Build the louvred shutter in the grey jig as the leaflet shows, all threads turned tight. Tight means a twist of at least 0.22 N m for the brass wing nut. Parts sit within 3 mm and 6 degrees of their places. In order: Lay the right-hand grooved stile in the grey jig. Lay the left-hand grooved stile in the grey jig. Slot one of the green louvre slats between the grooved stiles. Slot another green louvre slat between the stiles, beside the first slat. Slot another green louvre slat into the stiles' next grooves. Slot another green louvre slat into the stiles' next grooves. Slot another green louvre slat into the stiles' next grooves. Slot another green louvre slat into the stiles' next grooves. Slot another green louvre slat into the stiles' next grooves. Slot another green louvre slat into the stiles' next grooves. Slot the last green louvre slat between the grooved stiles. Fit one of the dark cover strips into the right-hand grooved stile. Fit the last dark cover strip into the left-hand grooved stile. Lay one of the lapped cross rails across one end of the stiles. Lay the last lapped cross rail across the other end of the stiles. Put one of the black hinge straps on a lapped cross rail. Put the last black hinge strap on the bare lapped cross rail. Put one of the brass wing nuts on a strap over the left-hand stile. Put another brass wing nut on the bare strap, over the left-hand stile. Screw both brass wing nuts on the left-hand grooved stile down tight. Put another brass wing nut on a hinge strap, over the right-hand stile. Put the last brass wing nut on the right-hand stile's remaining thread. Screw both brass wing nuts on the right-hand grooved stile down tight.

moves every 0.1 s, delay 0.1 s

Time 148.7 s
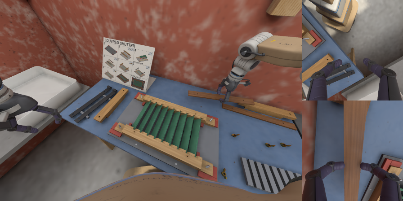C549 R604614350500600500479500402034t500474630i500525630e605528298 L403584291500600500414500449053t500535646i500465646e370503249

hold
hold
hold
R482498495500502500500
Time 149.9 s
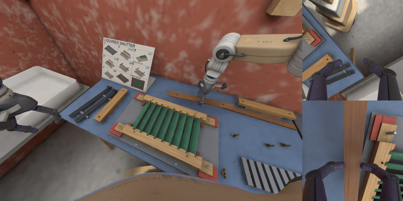C550 R568613344500600500468500405034t500474630i500525630e596524302 L403584291500600500414500449053t500535646i500465646e371503249

R445497489500505501500e460496510
R444497489500505500500e459497508
R447498489500505500500
R461500492
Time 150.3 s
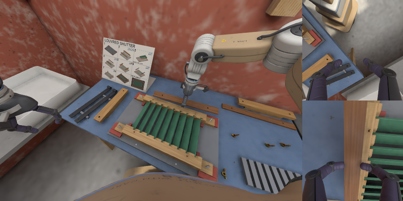C550 R542612340500600499461499408034t500474630i500525630e577523307 L403585291500600500414500449053t500535646i500465646e371503249

R476503495500502501500
R490504497
R498502499
R501500499
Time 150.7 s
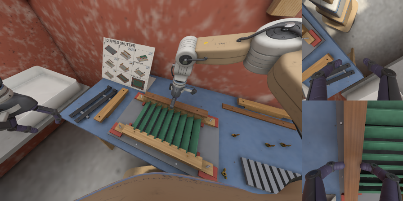C550 R533614338500600499458499409034t500474630i500525630e573524308 L403585291500600500414500449053t500535646i500465646e372503249

hold
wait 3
R502499499
R503498499
hold
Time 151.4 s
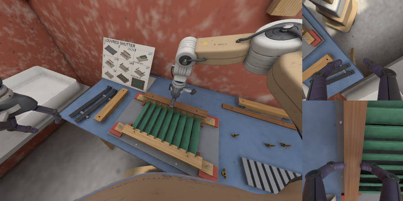C550 R533614339500600499458499409034t500474630i500525630e573525308 L403585291500600500414500449053t500535646i500465646e371503249

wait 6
Rt500511495
R502500498
R502502498498500501500
R501504498497500501500
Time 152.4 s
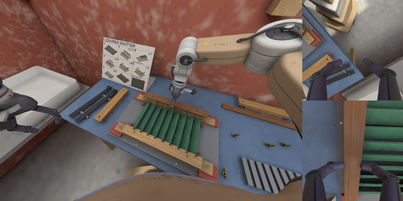C550 R533614338500600499458499409034t500474630i500524630e573525308 L403585291500600500414500449053t500535646i500465646e371503249

R501505498497500501500
R501505497
R502504497499499501500
hold
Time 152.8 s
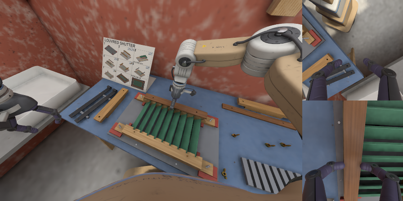C550 R533617338498600495458495409034t500474630i500524630e572526308 L403585291500600500414500449053t500535646i500465646e371503249

R501500499499500500500
R501500500
R500500500
R500499499
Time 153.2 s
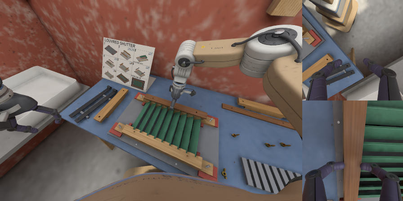C549 R533617338498600494459494409034t500474630i500525630e572527308 L403585291500600500414500449053t500535646i500465646e372503249

R501499498
hold
R502500498
R501502498
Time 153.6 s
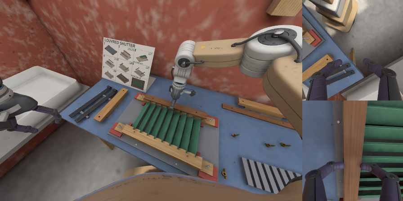C550 R533618338498600494459494409034t500474630i500524630e572527308 L403585291500600500414500449053t500535646i500465646e371503249

R501503499
R501503499
hold
R502500499
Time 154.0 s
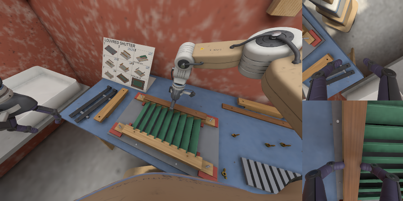C549 R533619338498600494459494409034t500474630i500524630e572528308 L403585291500600500414500449053t500535646i500465646e371503249

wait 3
R501499498
hold
R501499498t500509496i500486494
R501499498t500503499i500495498
Rt500499500i500501500
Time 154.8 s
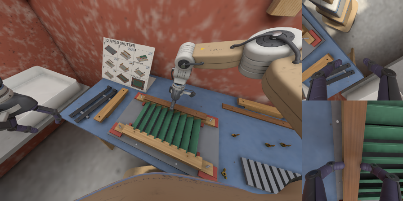C550 R533619338498600494459494409034t500474630i500524630e572528308 L403585291500600500414500449053t500535646i500465646e372503249

Rt500497500i500503500
Rt500494501i500506500
Rt500493501i500507501
Rt500496500
Rt500499499
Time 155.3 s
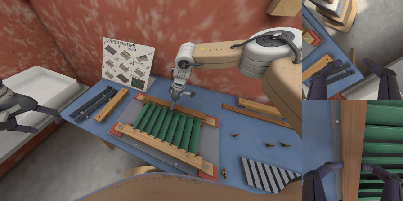C550 R533619337498600494459494409044t500469631i500529630e572528308 L403585291500600500414500449053t500535646i500465646e371503249

Ri500501500
R501497499
R501488499
R504478499
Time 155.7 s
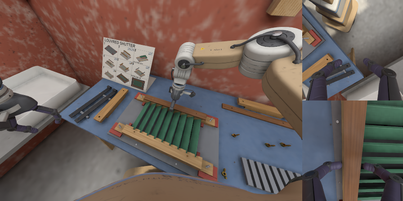C550 R533618338498600494459494409048t500467630i500532630e572527308 L403585291500600500414500449053t500535646i500465646e371503249

R517473497e513480496
R532475495501500500500e526476493
R550484494e541481490
R563493492501500499500
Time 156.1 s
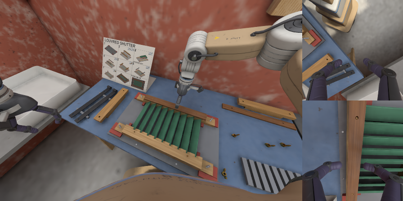C549 R544608336498600496459495409048t500467630i500532630e583519305 L403585291500600500414500449053t500535646i500465646e372503249

R569498491501500499500
R569499491502500499500
R568499492502500499500
R568499491502500499500
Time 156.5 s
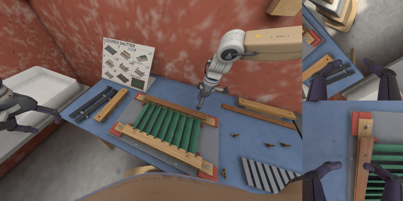C549 R572608333499600498459498409048t500467630i500532630e605518296 L403584291500600500414500449053t500535646i500465646e371503249

R567499491502500499500
R567499492502500498500
R568499492
R567498492502500498500
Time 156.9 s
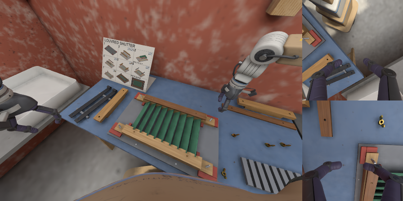C549 R600608330500600501459501409048t500467630i500532630e621520284 L403584291500600500414500449053t500535646i500465646e371503249

R567499491
R567499491502500498500
R567499492e513503482
R567498493502500498500e509504487
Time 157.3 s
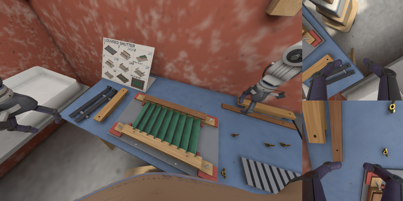C549 R627609327501600503459503409048t500467630i500532630e630523274 L403584291500600500414500449053t500535646i500465646e371503249

R567497493503500498500
R566498493
R566498493502501498500
R564499493502501498500e487514524
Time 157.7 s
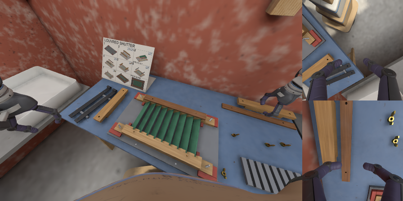C549 R655609324501600505458506409048t500467630i500532630e631526273 L403584291500600500414500449053t500535646i500465646e371503249

R553507494
R540516496502500498500
R523520500
R509523500
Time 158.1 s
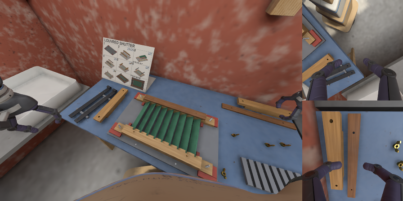C549 R672613321503600507458508410048t500467630i500532630e626534282 L403584291500600500414500449053t500535646i500465646e371503249

R500519501
R499512500
R498504500
hold
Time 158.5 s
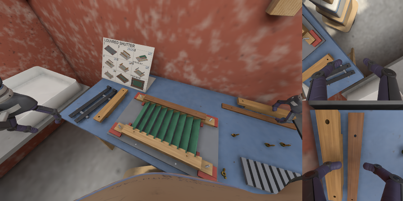C549 R673621322503600508458508410048t500467630i500532630e625540283 L403584291500600500414500449053t500535646i500465646e371503249

hold
hold
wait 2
R496497499
R496497499500499500500
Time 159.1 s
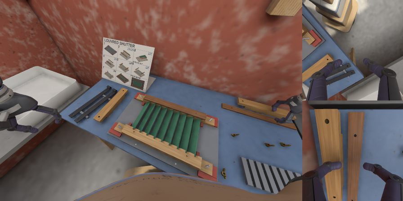C549 R673621322503600508458508410048t500467630i500532630e625540283 L403584291500600500414500449053t500535646i500465646e371503249

hold
R498498498
hold
hold
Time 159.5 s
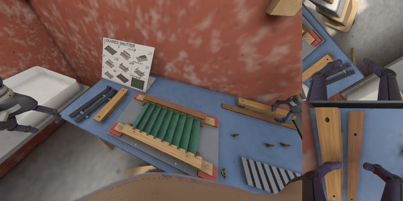C549 R672621322503600508459508409048t500467630i500532630e625539283 L403584291500600500414500449053t500535646i500465646e371503249

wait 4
R497499499
R489503503e498502503
R480507507e499502502
R475509509e501501498
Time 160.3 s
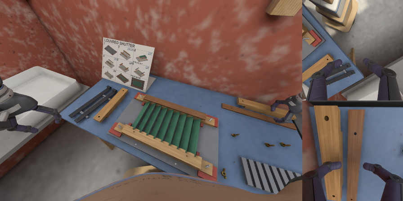C549 R670622324503600508459508409048t500467630i500532630e625540283 L403584291500600500414500449053t500535646i500465646e371503249

R475508509e503499496
R477508508500501500500e502500497
R479511508e499504500
R486516505e496510505
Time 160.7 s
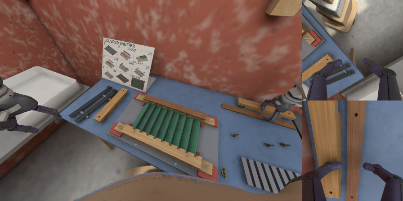C549 R661625328504600508458509410045t500471627i500532630e628539281 L403584291500600500414500449053t500535646i500465646e371503250

R491520503499499501500t500504504i500494500e493513507
R495521500i500489500
R496521498i500490500
R496521496i500495500
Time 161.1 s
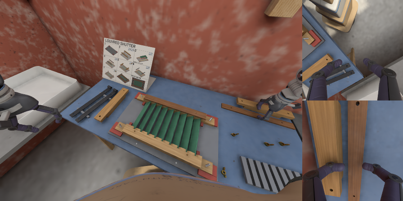C549 R661627331506599512457514411036t500475623i500527630e629540281 L403585292500600500414500449053t500535646i500465646e372503251

R502502501500500500500t500495508i500504500
R502501501t500494509
Rt500491509i500505500
Rt500491508
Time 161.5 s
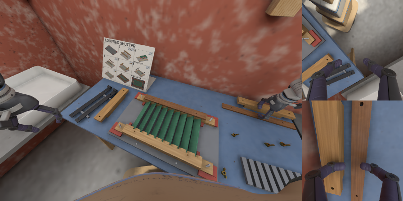C549 R661626332507599515457517411033t500477626i500526631e630539277 L403584292500600500414500449053t500535646i500465646e371503250

Rt500489509
Rt500489508
R500504498
R500504498t500490506
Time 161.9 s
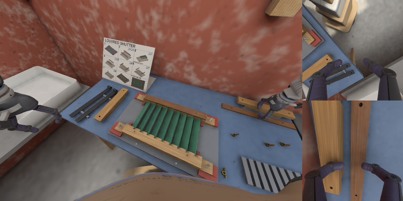C549 R661625332507599515457516411038t500474630i500528631e631539277 L403585292500600500414500449053t500535646i500465646e372503250

R500503497
R500503497
R500502497t500493503
R500502496t500494502
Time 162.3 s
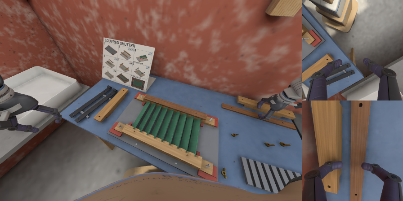C549 R661625331507599515457516411042t500469633i500528631e631539276 L403585291500600500414500449053t500535646i500465646e372503250

R499501496498500501500t500496501
R499500496t500498500
R500499499500500500500t500500499 L500499499
Rt500501499
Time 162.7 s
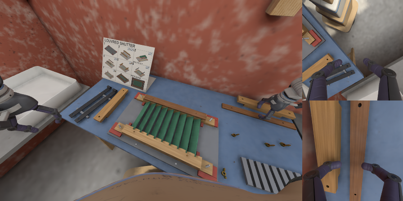C549 R660625330507599514457515411045t500466633i500528631e631539276 L403584291500600500414500449053t500535646i500465646e371503250

Rt500502499
Rt500502499
Rt500503499
R499498497t500499498i500504500
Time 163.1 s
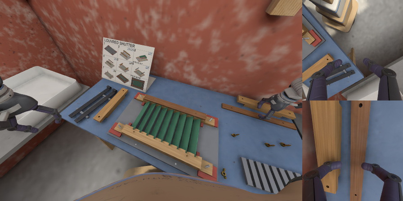C549 R660625330507599514457516411043t500468632i500528631e630538275 L403584291500600500414500449053t500535646i500465646e371503249

R499498496499500501500
Rt500498499
R498498498499500500500
hold
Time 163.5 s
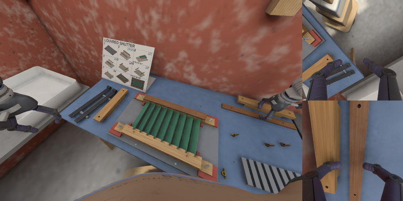C549 R660625330506599513457514411048t500467630i500531631e630538276 L403584291500600500414500449053t500535646i500465646e371503249

hold
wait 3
R500499498
hold
hold
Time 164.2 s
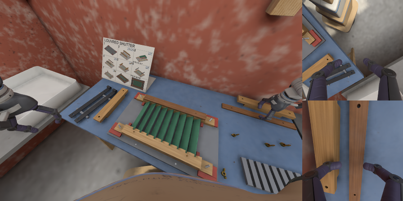C549 R660625330506599513457514411048t500467630i500532631e630538276 L403584291500600500414500449053t500535646i500465646e371503249

hold
R500489498499500501500
R501481497
R505481494499500501500
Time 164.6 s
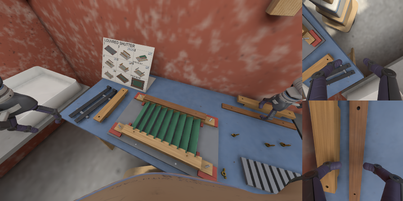C549 R661623329505599512457513411048t500467630i500532631e630538276 L403584291500600500414500449053t500535646i500465646e371503249

R511489489497500501500
R517497486497499501500
R520502486497499501500
R520503488
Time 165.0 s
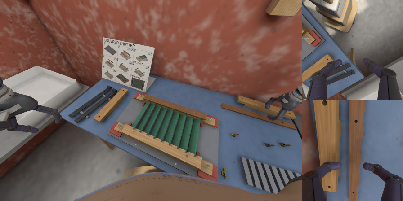C549 R667621324503600508457508410048t500467630i500532631e625539283 L403584291500600500414500449053t500535646i500465646e371503249

R516500492499499500500
R510500492
R505499494499500500500
R501499496
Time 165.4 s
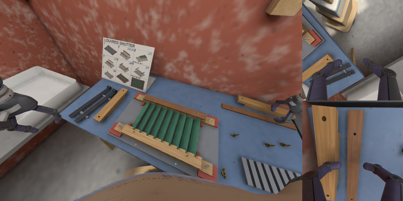C549 R672621322502600506458507409048t500467630i500532631e623543285 L403584291500600500414500449053t500535646i500465646e371503249

hold
hold
hold
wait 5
R490502504
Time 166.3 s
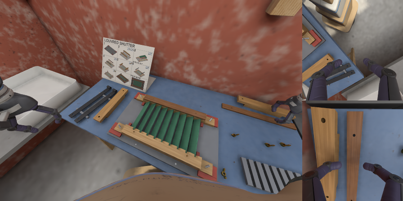C549 R673621322502600506458507410048t500467630i500532631e623543285 L403584291500600500414500449053t500535646i500465646e371503249

R480506508501500499500
R474509510
R474508508
R475509508
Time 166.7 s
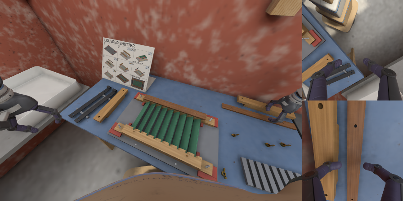C549 R666625325503600507458508410048t500467630i500532631e624542284 L403584291500600500414500449053t500535646i500465646e371503249

R478508508501500500500
R484513505
R492517502t500507501i500494500
R495519500t500508502i500489500
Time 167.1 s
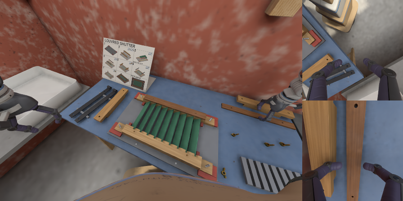C549 R660627329505599509457511410047t500468628i500532631e627542281 L403585292500600500414500449053t500535646i500465646e372503250

R494520499i500493500
Rt500505503i500495500
Rt500504503i500497500
R492520494
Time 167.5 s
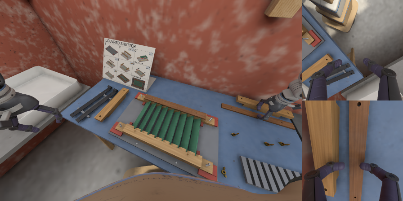C549 R662627332507599514457516411032t500475627i500524631e630543281 L404585292500600500414500449053t500535646i500465646e373503252

Rt500501502i500496498
Rt500505501i500490496
Rt500507500i500488494
Rt500506501i500491496
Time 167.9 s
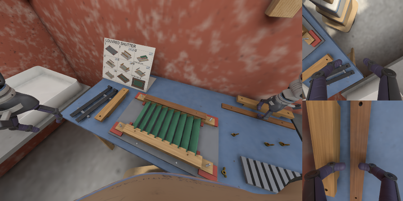C549 R662627332507599515457516411025t500477626i500519629e629543281 L404585292500600500414500449053t500535646i500465646e373503252

Rt500502503i500501500
Rt500496503i500513504
Rt500491505i500520505
Rt500491505i500517504
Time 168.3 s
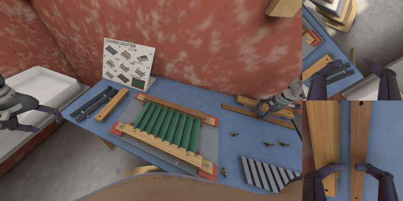C549 R662627332506599514457516411025t500476625i500517628e629543281 L404585292500600500414500449053t500535646i500465646e373503251

Rt500492506
Rt500492507
Ri500502500
Rt500492508
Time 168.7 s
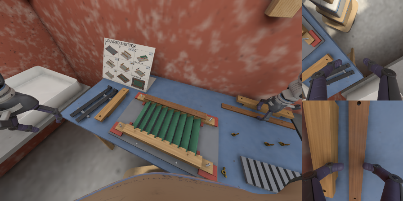C549 R662627332507599514457516411042t500473625i500531631e630543280 L404585292500600500414500449053t500535646i500465646e373503252

Rt500491508
Rt500492507
Rt500491506
hold
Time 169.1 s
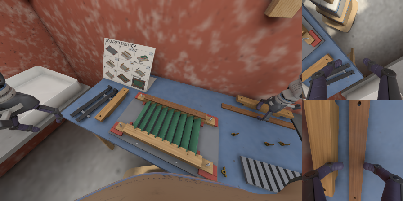C549 R662627332507599515457516411043t500472627i500532631e630543280 L404585292500600500414500449053t500535646i500465646e373503252

hold
Rt500493505
hold
Rt500494505
hold
hold
Rt500495505
hold
hold
Rt500495505
Rt500496505
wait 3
Rt500496505
hold
hold
Rt500497505
hold
hold
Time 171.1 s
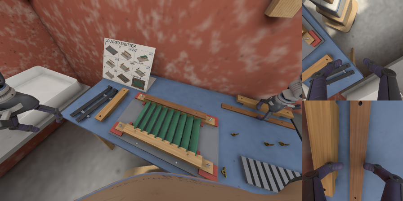C549 R662627332507599515457517411042t500473628i500532631e630543280 L404585292500600500414500449053t500535646i500465646e373503252

hold
hold
hold
hold
Rt500497505
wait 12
Rt500498505
hold
hold
hold
Rt500497505
hold
hold
hold
hold
hold
R492509493
R493501493
R498497491491498504500
R504496487492498503500t500497502e480501523
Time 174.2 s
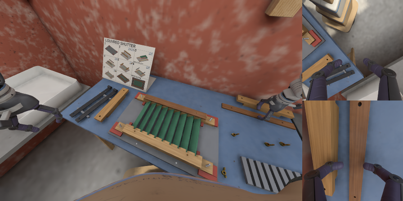C549 R661626331505599512458513410044t500472631i500532631e627541281 L403584292500600500414500449053t500535646i500465646e372503250

R513497483493499502500e476509526
R519499481494499502500t500497501e481514519
R520499483495499502500e489515510
R512500487496499502500t500498501e497510502
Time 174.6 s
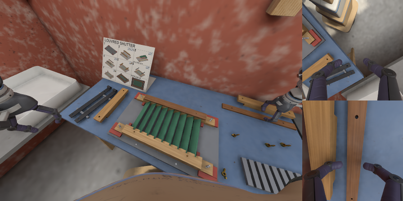C549 R666625326503600506459506409047t500469632i500532631e622544287 L403584291500600500414500449053t500535646i500465646e371503249

hold
hold
R499501497
hold
hold
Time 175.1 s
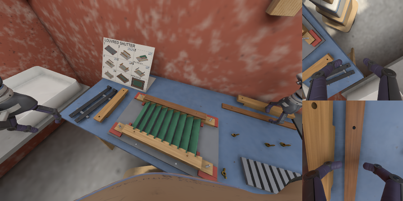C549 R669625323501600503460504408048t500467633i500532631e621546287 L403584291500600500414500449053t500535646i500465646e371503249

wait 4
R489503503501501499500t500498501
R479506508502502499500e502493500
R471507511502501500500e510490489
R475504511502501499500t500498500
